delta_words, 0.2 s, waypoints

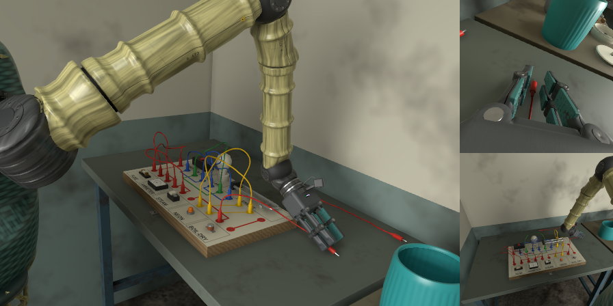R 283 528 902, 58 56 -59, -72 0 -70, 26. Base. Camera 566, 2 33 95, 100 -5 0

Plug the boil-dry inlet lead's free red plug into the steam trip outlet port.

R down 2 away 1 B500500500
